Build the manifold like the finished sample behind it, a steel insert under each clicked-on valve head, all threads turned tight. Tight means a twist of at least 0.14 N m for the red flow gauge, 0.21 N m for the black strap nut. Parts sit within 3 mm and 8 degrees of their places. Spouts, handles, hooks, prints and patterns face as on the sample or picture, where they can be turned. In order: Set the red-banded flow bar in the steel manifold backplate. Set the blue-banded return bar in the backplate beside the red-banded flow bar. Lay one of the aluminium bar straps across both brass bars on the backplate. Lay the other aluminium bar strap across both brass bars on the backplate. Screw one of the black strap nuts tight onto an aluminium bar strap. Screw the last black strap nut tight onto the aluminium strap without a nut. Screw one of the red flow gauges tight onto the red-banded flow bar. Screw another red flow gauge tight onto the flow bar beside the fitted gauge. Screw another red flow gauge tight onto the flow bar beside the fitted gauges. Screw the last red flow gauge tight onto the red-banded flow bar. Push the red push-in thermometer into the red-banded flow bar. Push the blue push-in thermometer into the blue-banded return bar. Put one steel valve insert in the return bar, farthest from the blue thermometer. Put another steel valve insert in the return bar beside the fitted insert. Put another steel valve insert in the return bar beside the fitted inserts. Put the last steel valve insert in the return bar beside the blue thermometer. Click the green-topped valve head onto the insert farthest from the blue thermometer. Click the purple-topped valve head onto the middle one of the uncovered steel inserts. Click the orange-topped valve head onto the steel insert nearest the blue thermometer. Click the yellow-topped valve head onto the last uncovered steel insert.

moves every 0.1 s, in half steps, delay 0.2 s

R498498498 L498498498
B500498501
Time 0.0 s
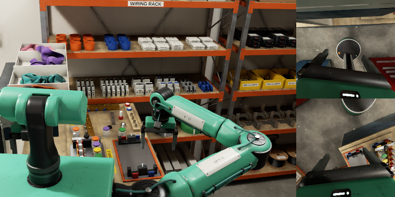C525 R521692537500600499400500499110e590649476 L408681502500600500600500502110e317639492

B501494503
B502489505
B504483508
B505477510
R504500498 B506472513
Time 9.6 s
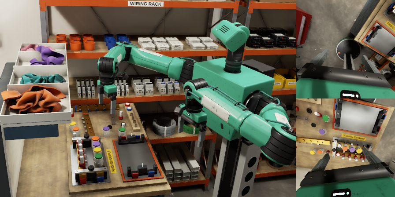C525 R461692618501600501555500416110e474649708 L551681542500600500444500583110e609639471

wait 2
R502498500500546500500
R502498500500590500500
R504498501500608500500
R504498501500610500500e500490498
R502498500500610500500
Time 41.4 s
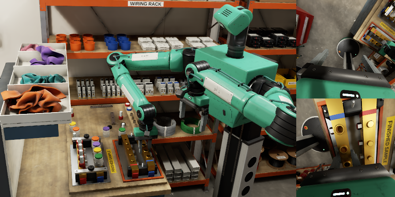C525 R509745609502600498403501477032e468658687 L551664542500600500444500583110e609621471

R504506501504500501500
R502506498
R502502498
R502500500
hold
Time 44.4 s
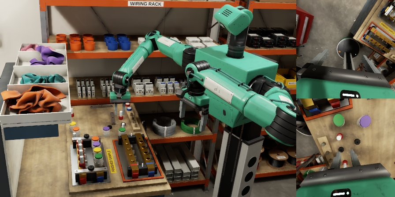C525 R471734687501600499402500483031e519645757 L551664542500600500444500583110e609621471

R461506587502502500500
R470508562
R484510536
R496506516
hold
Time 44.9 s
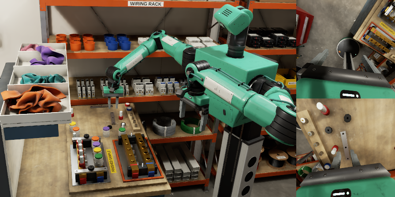C525 R461737708500600500401500484031e527644762 L551664542500600500444500583110e609621471

R502496498
hold
R502500498
R506510499500502502500
R508524499e493506495
R508540499e483506491
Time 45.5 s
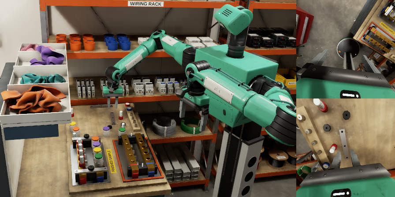C525 R461738709500600500401500484031e527644761 L551664542500600500444500583110e609621471

R504552499e474504488
R504554501
R502548500
R502532498
R502518500
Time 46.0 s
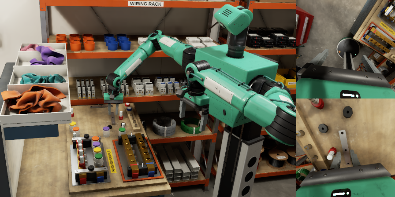C525 R462749709500600500401500485031e523645760 L551664542500600500444500583110e609622471

R504508499
hold
hold
R502496500500500500469
hold
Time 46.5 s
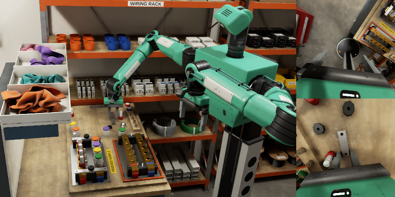C525 R462755709499600500401499485031e519645758 L551664542500600500444500583110e609621471

hold
hold
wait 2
R502478500
R502454498
R505424495500502500500
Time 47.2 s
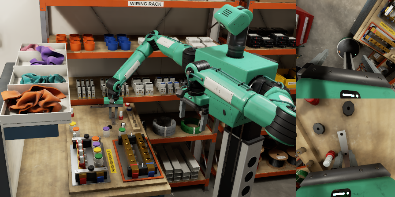C525 R462755709500600500401500485021e520645758 L551664542500600500444500583110e609621471

R508410487500506500500
R518424460500514500500e519506507
R527450431500522500500
R532472410500528500500
R536484398498532498500
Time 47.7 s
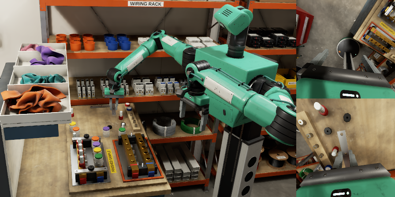C525 R463738705499600500401499490021e527645762 L551664542500600500444500583110e609621471

R538490396498532498500
R538490398498532500500
R540488397500534500500
R540488399500534500500
R538490396500534500500
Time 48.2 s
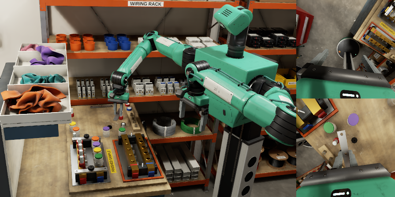C525 R473733677500600500402500521021e510645753 L551664542500600500444500583110e609621471

R538492396498534500500e415498431
R538494396498534500500e415496418
R538494398498534500500e418496411
R540496397500534500500
R540496397500534500500
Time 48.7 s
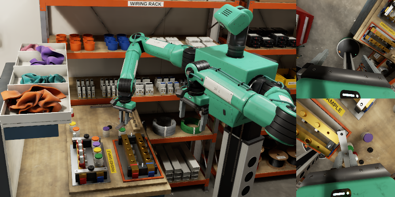C525 R482732649500600500414499550021e489645733 L551664542500600500444500583110e609621471

R540496397498534500500
R538496398498534500500
R538496398498534500500e449506381
R538496398500534500500
R538496398500534500500
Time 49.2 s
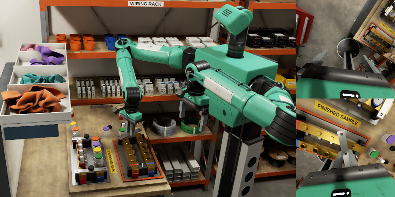C525 R492731621499600500433500575021e472647704 L551664542500600500444500583110e609621471

R538498396498534500500
R538498396498534500500
R538496398498534498500e493516384
R534496406500532500500e498510393
R531500416498528500500e504512406
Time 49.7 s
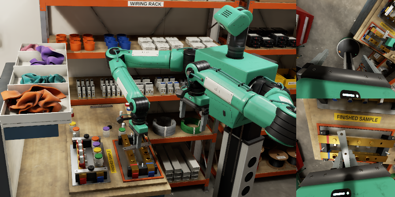C525 R501731593500600500460500591021e466651672 L551664542500600500444500583110e609621471

R523510443498520500500
R513516470498510500500
R505514493500504500500
R500504502
hold
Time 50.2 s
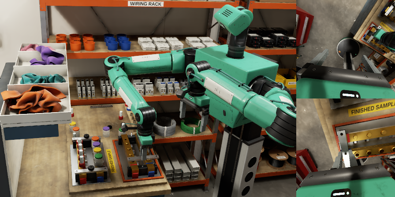C525 R507734577500600500477500597021e467655657 L551664542500600501444500583110e609621471

hold
hold
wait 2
R501498504
hold
hold
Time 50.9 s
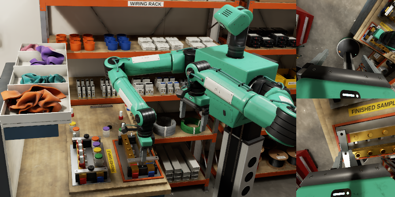C525 R506734577500600500478500597021e467655657 L551664542500600501444500583110e609621471

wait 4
R500508500
R500518500502500500500
R502520500
R502516500
R502512500
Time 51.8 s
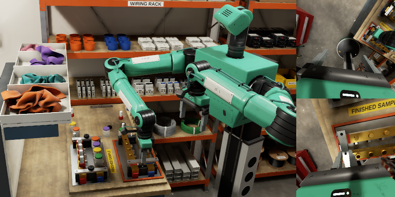C525 R506737577500600501478499597021e467656656 L551664542500600500444500583110e609621471

R502508502
R502504502
hold
hold
hold
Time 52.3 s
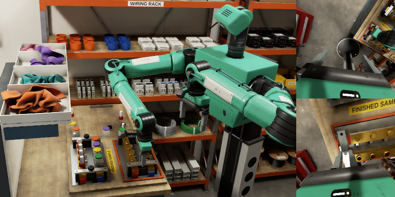C525 R506739577500600501478499597021e468658656 L551664542500600500444500583110e609621471

R502506502
R502512502
R502516502
R500514500
R500508500
hold
R502502502500500500500
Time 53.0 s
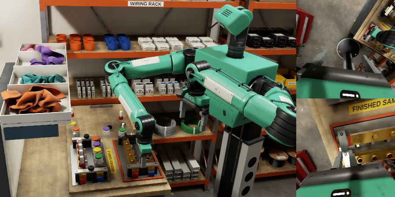C525 R506743577500600501478499597021e468660656 L551664542500600500444500583110e609621471

hold
R502502502500500500511
hold
hold
hold
R502496502
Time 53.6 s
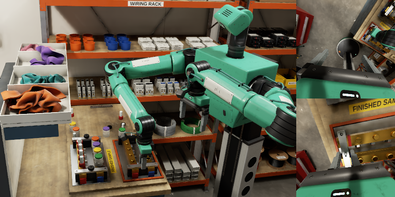C525 R506743577500600502478498597032e468660656 L551664542500600501444500583110e609621471

R502478502
R499460508500500500506
R490448527
R482448550e490460553
R473464575
R466486594
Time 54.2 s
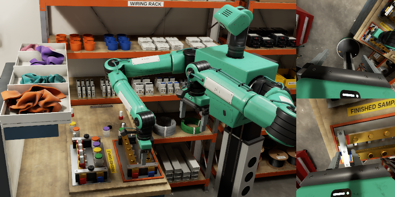C525 R505735580500600502478498597038e466654662 L551664542500600501444499583110e609621471

R462498602
R460500601
R462500602500500500500e519484614
R462500602
R463498600
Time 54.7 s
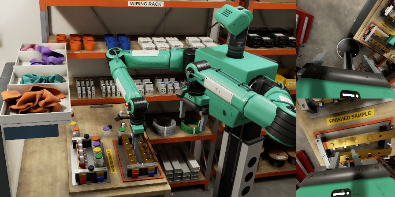C525 R495732605500600501478499597038e469650693 L551664542500600500444500583110e609621471

R463498600
R461498599
R461500599
R463500600
R463500600
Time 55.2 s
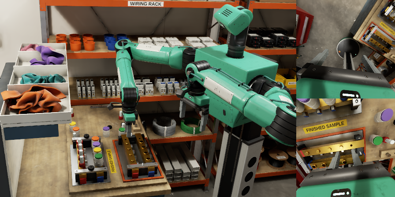C525 R486732630500600501477499597038e478648717 L551664542500600500444500583110e609621471

R461500597500500502500
R461502597
R463502598
R463502600
R463502598
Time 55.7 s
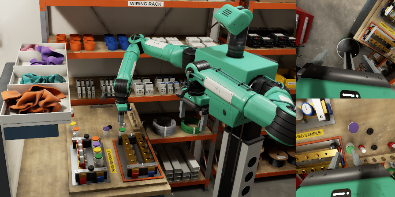C525 R475732656500600500477499597038e496646741 L551664542500600500444500583110e609621471

R463502600
R463502600
R463502598e550502530 Le498504500
R461502597
R461502597
